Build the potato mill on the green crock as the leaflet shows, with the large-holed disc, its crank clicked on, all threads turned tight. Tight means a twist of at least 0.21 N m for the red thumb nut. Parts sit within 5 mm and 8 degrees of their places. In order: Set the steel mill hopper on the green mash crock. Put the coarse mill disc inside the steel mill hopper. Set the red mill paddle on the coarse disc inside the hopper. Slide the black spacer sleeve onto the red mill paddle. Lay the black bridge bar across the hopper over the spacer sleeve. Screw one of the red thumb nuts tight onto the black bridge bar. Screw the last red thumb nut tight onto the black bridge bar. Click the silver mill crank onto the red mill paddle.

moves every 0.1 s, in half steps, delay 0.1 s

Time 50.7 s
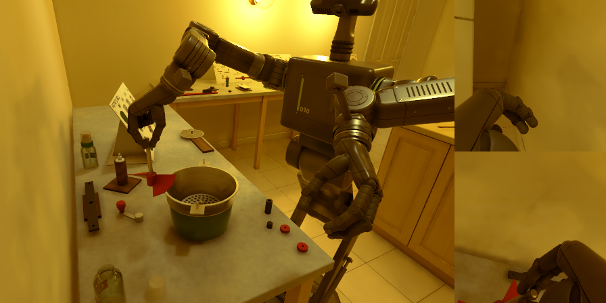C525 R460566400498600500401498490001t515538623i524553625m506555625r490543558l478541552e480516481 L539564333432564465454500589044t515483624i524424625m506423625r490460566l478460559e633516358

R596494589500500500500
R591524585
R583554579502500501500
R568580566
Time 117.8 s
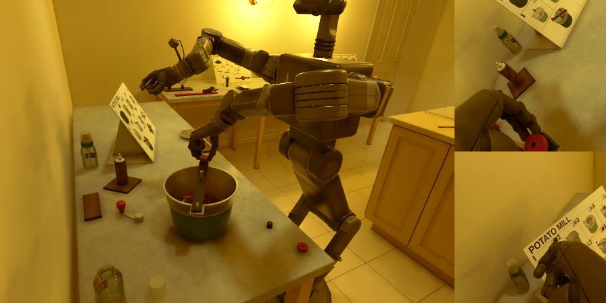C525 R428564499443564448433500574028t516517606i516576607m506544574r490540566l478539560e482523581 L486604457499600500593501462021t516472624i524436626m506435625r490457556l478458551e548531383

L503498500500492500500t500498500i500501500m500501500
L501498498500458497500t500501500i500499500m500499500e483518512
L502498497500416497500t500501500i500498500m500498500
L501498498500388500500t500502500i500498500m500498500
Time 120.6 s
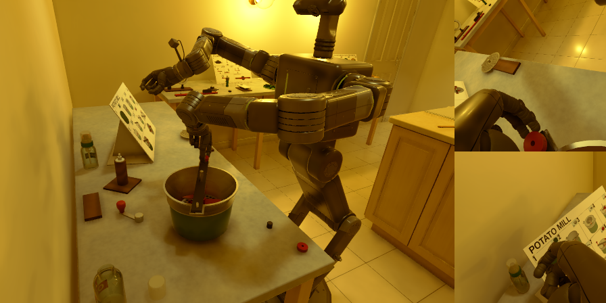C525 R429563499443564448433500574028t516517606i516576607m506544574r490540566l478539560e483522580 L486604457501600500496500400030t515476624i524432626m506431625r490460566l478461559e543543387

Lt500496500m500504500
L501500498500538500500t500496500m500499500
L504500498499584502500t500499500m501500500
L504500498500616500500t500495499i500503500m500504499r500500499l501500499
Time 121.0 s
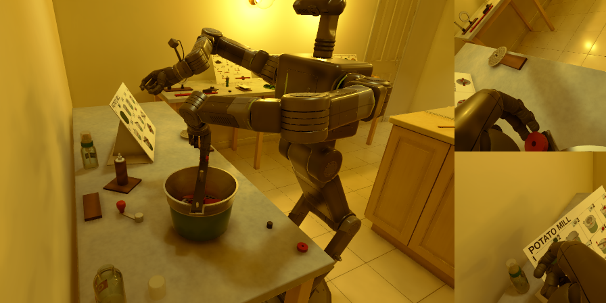C525 R428564499443564448433500574028t516517606i516576607m506544574r490540566l478539560e482522580 L486604457500600500493500400025t515472624i523431625m506433625r490460566l478461559e542544387

L504498501500626500500t501493498i500505499m500506498r500500497l501500497
L503498500500626500500t501491497i500506499m500506498
L504498498500628500500t500489497i499507498m500506498r500500497l501500497
L504498495499628502500t500487496i499508498m500507497r500500497l501499498
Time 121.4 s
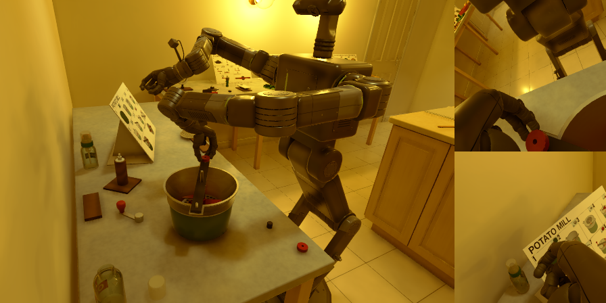C525 R428564499443564448433500574028t516517606i516576607m506544574r490540566l478539560e482522580 L486604457500600500424500435023t516470624i524431625m506434625r490460563l479461557e530547405

L504496495499626502500t500489497m500506498l501500498
L502496497497626500500i499507499r500500497l500500498
L502496497497624500500t502488497m500507498l500500498
L502498497498624499500t502485495i499508498m500508497r500499497l500500498
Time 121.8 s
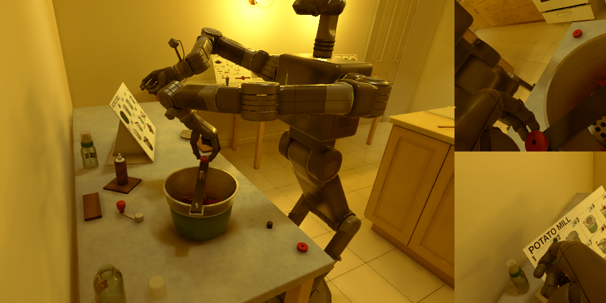C525 R428564499443564448433500574028t516517606i516576607m506544574r490540566l478539560e482522580 L486604457499600501401499516022t514470624i524432625m506435625r490460560l479461554e524544421

L502498494500626500500t503483495m500508497l500499498
L501498496500626500500t503482494i499509498m500509497e504486485
L501498496500624500500i499508498m500508497r499499499e508496469
Re500504503 L501498498500624500500t503481494l500499499e513502455
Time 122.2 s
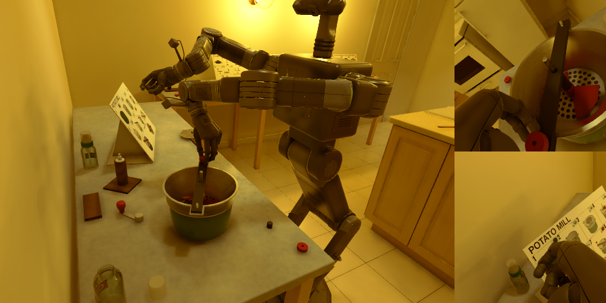C525 R428564499443564448433500574028t516517606i516576607m506544574r490540566l478539560e482522580 L486604457500600500447500585021t514471624i524433625m506436625r491459557l479460552e523539423

Re500506503 L501498498500626500500e519506442
L501496498502626501500r500499499l500499499
L503498500502626501500
L503496500500626500500
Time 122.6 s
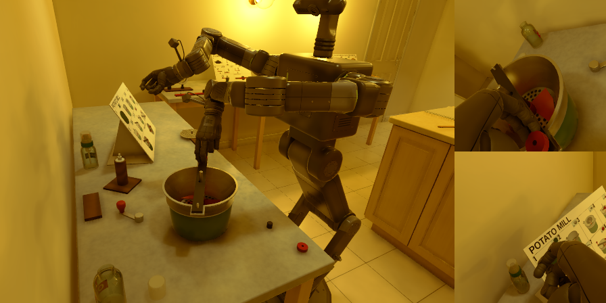C525 R428564499443564448433500574028t516517606i516576607m506544574r490540566l478539560e482522580 L486604457500600500528500596021t515471624i524433625m506436625r490459557l478459551e527540412

L503498502500626500500e551476415
L503498502500624500500
L506498502502624501500t502487496i499507498m500506498r500499499
L506496502502622501500t501489497i499506498m500505498
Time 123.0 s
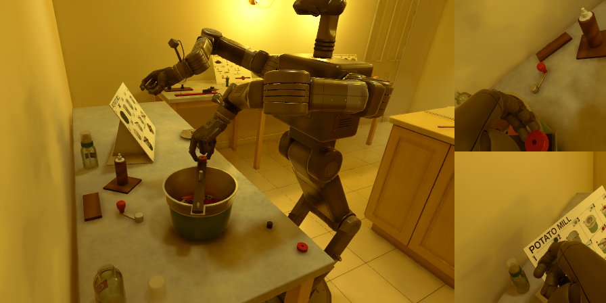C525 R428564498443564448433500574028t516517606i516576607m506544574r490540566l478539560e482523580 L486604456500600500590500543021t515470624i524432625m506435625r490458556l478458551e536534396

L506498502500616500500t502487496i499508498m500506498
L503496502502590501500t501489497i499507499m500505498
L502496504502548501500t501488496m500506497
L502496504t501489497m500505498
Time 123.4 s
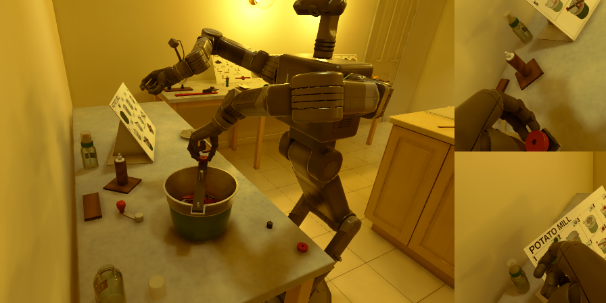C525 R428564498443564448433500574028t516517606i516576607m506544574r490540566l478539560e482523581 L486604456500600499595500469022t516470624i524432625m506435625r490457556l478458551e547532383

Lt502486496i499507498m500506498
Lt503484495i499508498m500507498
Lt502487496i499506498m500506498
Lt501496499i500502500m500502499
L503498502500494500500t500501500i500499500m500499500
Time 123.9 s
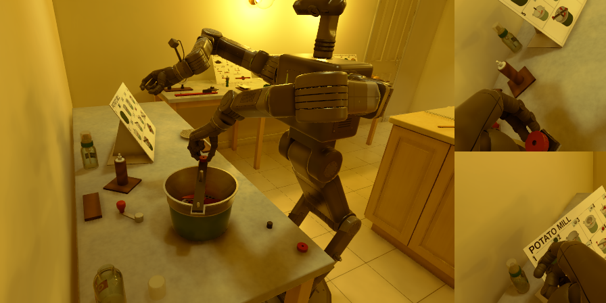C525 R428564499443564448433500574028t516517606i516576607m506544574r490540566l478539560e482523581 L486604456500600500593500463022t515471624i524432625m506435625r490457556l478458551e548532383

L505498504500458500500t500501500i500499500m500498500e482516514
L503498502500416500500t500502500i500498500m500498500
L502498501500384500500t500502500i500497500m500498500
L500498500500374500500t500506500i500495500m500495499r500501502l500501501
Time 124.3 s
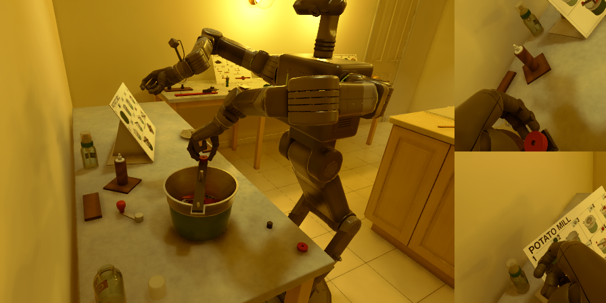C525 R429563499443564448433500574028t516517606i516576607m506544574r490540566l478539560e482523581 L486604457500600500600500496026t514473624i524430625m506432625r490457556l478458551e545534385

L500498500500372500500t500506500i500497500m500495500
L501498498499372502500r500501505l500501504
L502496497497372500500r500501504l500501503e444508595
L502496497497372500500m501499500r500501507l501501506
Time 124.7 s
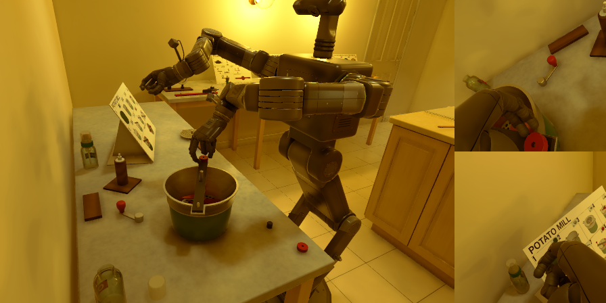C525 R428564499443564448433500574028t516517606i516576607m506544574r490540566l478539560e482523580 L486604457500600501569499572037t514479624i524427625m506428625r490459559l478460553e533538400

L502494497497372500500
L506498499498372499500t501501501r500500504l501501504e469532574
Re500502500 L506498499498372499500r500500502l500500502e478504566
Re500502503 L504498498498376499500l500500501e483486557
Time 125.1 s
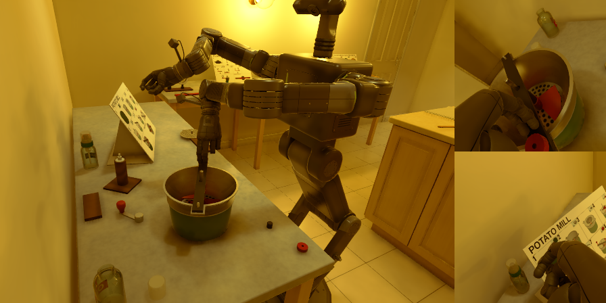C525 R428564499443564448433500574028t516517606i516576607m506544574r490540566l478539560e482522580 L486604457500600501490499599038t515480624i524427625m507427625r490459565l479461559e525542416

Re500502503 L502496497499374502500e489488542
L504498498499376502500e492504524
L504498498500376500500
L504498498500374500500
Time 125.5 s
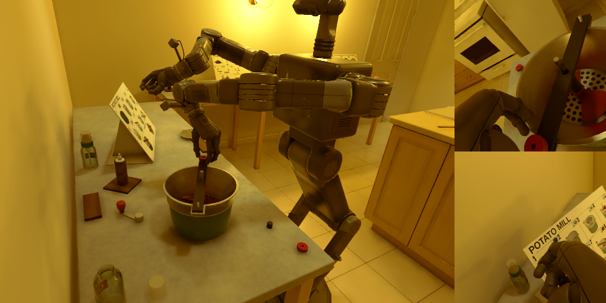C525 R428564499443564448433500574028t516517606i516576607m506544574r490540566l478539560e482523580 L486604457500600500418500558038t515480625i524427625m507427625r490460566l479461559e523541424

L504496498502374501500
L504498498502374501500
L504498498500374500500
L506498499500374500500
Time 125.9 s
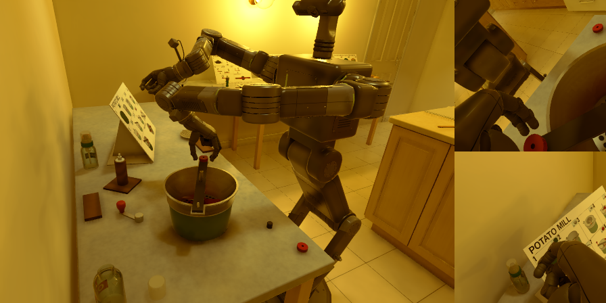C525 R428564499443564448433500574028t516517606i516576607m506544574r490540566l478539560e482523580 L486604457499600500403499477038t515480625i524427625m507427625r490460566l479461559e525546417

L506498499502374501500
L506498499502374501500t500497500i500502500m500501500
L504498501502374501500t500494500i500505500m500505500
L504498501502376501500t500494500i500505500
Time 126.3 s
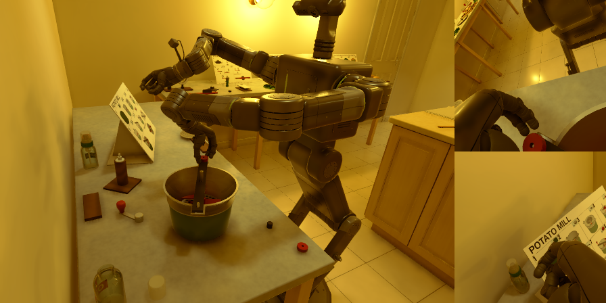C525 R428564499443564448433500574028t516517606i516576607m506544574r490540566l478539560e482523581 L486604457500600499453500412036t515478625i524428625m507427625r490460566l479461559e534547398

L504498501502414501500t500494500i500505500m500505500
L504496501502460501500t500494500i500505500m500505500
Lt500495500i500505500m499500500
L502498501500502503500t500500499i500506500m500499500
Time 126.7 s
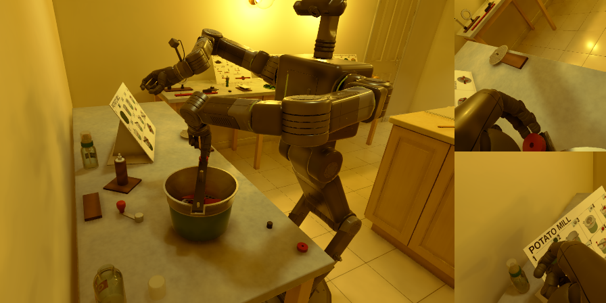C525 R429563499443564448433500574028t516517606i516576607m506544574r490540566l478539560e482523581 L487604457501600500501500400025t515473625i524434626m507432626r490460566l479461559e543544386

L501500498500538503500t500494498i499502499m500503499
L502500497499584502500t501486496i499505498m500507498r500500498l500500499
L501500498500618500500t501479494i498508497m499510497r500500497l501500497
L503498500500628500500t501477493i498512497m499511496
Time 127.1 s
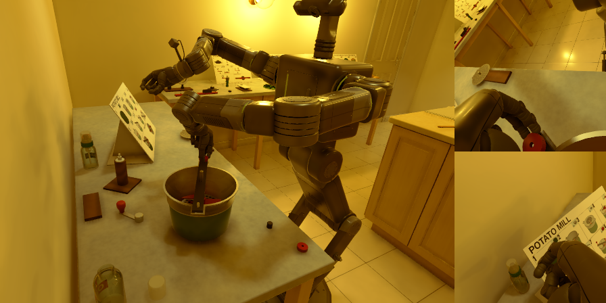C525 R429564499443564448433500574028t516517606i516576607m506544574r490540566l478539560e482523581 L486604456499600500468500405023t516471624i524435625m506432625r490460565l479461559e540547390

L504498501500628500500r500500497l501499497
L504498501499628502500r500500497
L503498502497628500500l500500498
L504498501498628499500t500477492r500500497l500500498e466480592
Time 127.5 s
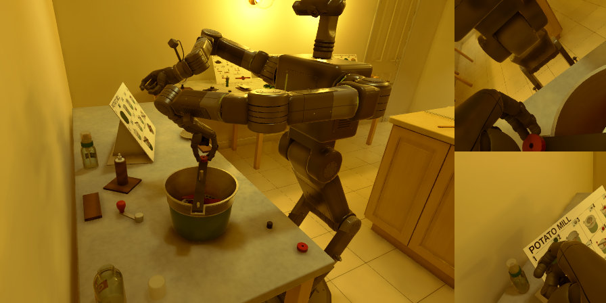C525 R428564499443564448433500574028t516517606i516576607m506544574r490540566l478539560e482523581 L486604456499600501407499462021t516471625i524436625m505434625r490460561l479460555e528547409

L506498502498626499500
L504498501499626502500i499509497r500499497l500499498
L504498501499628502500
L503498500497628500500
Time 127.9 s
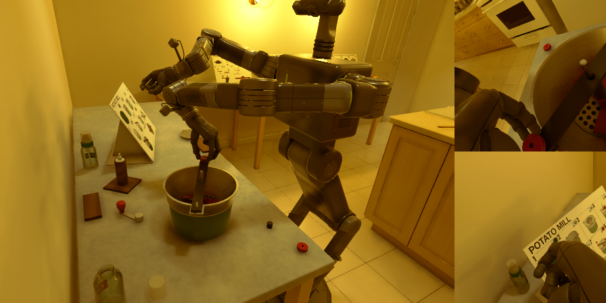C525 R428564499443564448433500574028t516517606i516576607m506544574r490540566l478539560e482523580 L486604457499600501410499545021t516471625i524436625m505434625r491459558l479459553e523543423

L503498500497628500500r499499498l500499499e503486490
L503498500500626500500e507498470
L502498497500626500500e512504454
L502498497500628500500e518504439
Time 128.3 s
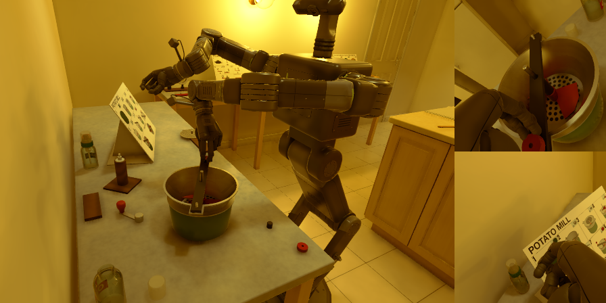C525 R428563499443564448433500574028t516517606i516576607m506544574r490540566l478539560e482523580 L486604457500600501475499597020t515470624i524437625m505433625r490458556l478458551e524540421

L502498497499626502500
L503498500499626502500
L503498500500626500500
L504498498500626500500t500478492m501510496r500499499l500500499e553478409
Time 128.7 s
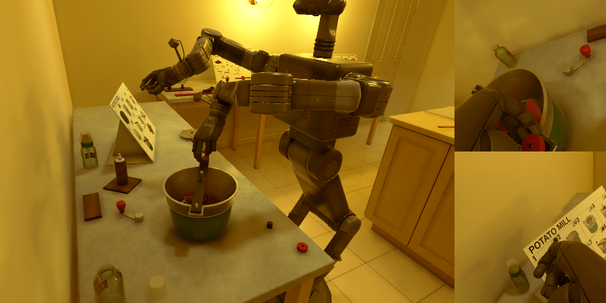C525 R429564499443564448433500574028t516517606i516576607m506544574r490540566l478539560e482523580 L486604457500600500556500583020t515470624i524437625m505433625r490458556l478458551e528538409

L502498497500626500500
L502498497500626500500
L502498497502622501500
L502498497502616501500
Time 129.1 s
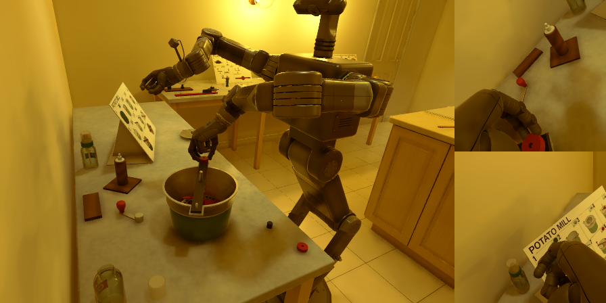C525 R429564499443564448433500574028t516517606i516576607m506544574r490540566l478539560e482523580 L486604457501600499599500512021t515470624i524437625m506433625r490457555l478458551e539534392

L501496496502588501500
L498496496502548501500
hold
hold
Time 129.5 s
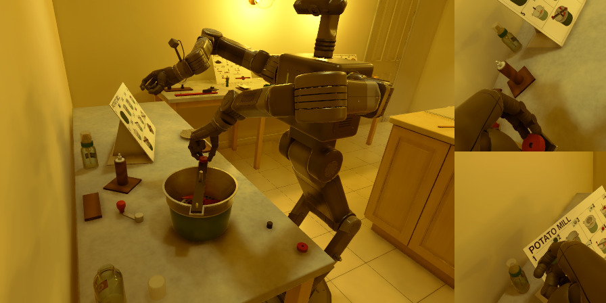C525 R428564499443564448433500574028t516517606i516576607m506544574r490540566l478539560e482523581 L487604457499600499593500462021t515470624i524437625m506433625r490457555l478458551e548532383

hold
Lt500484495i498507498m500508497
L502498497501492498500t500494499i499502499m500503499
L502498497501456498500t500501500i500499500m500499500e484518511
L501498498501416498500t500501500i500499500m500499500
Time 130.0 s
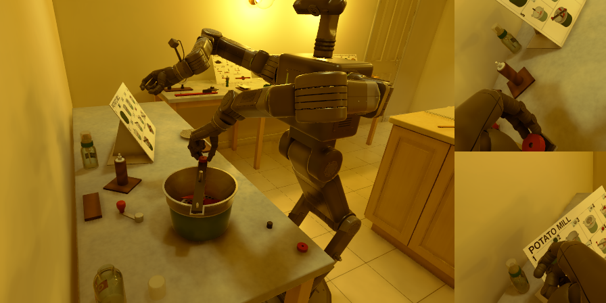C525 R428564499443564448433500574028t516517606i516576607m506544574r490540566l478539560e482523580 L486604457500600500593500463022t515471624i524436625m506432625r490457555l478458551e548532383

L501498498500386500500t500502500i500499500m500499500
L500498500500378500500t500503500i500498500m500498500
L501498498500374500500t500506500i500494500m500495500r500501502l500501501
L502498497500372500500t501507500i499492500m500494500l501503503
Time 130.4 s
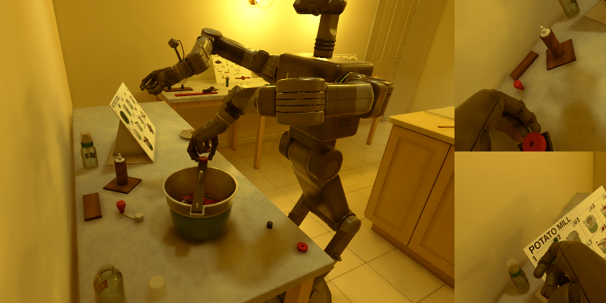C525 R428564499443564448433500574028t516517606i516576607m506544574r490540566l478539560e482523580 L486604457500600501596499528026t514473624i525433625m507430626r490457555l478458551e539537392

L504498498498372499500i499495500m500497500r500500505l500501504e442506601
L504498498498372499500m500501500r500501504l501501503
L503498500498372499500r500501507l501500505
L504500498498374499500r500501505e472526571
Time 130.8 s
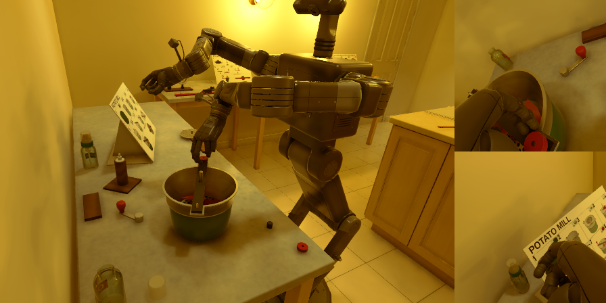C525 R428564499443564448433500574028t516517606i516576607m506544574r490540566l478539560e482523580 L486604457500600501541500591038t515479624i524427625m507425626r490458560l478460554e528539409

L504500498498372499500r500501504l500500504e477502568
Re502498501 L504498498500374500500r500500502e484486555
Re502500501 L504496498500372500500r500500501e489490542
L504498498500374500500
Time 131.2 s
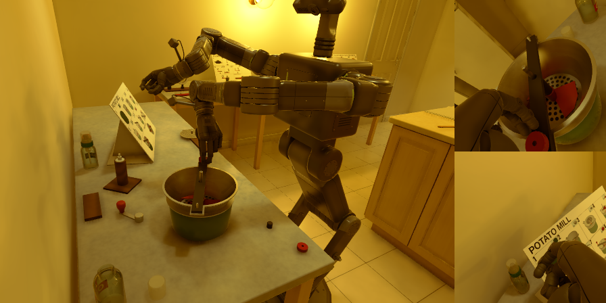C525 R428563499443564448433500574028t516517606i516576607m506544574r490540566l478539560e482522580 L486604457500600500459500591038t515480624i524427625m507427625r490460566l478461559e523541422

L502496497500374500500e502518501
L504500498502374501500
L504498498502374501500
L504500498500374500500
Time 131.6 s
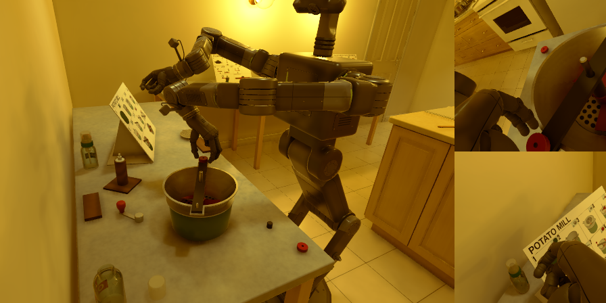C525 R428563499443564448433500574028t516517606i516576607m506544574r490540566l478539560e482521580 L486604457500600500404500528038t515480624i524427625m507427625r490460566l478461559e523543423

L504498498500374500500
L504498498500374500500
L506498499500374500500
L503496500500374500500t500498500i500502500m500502500e562496394
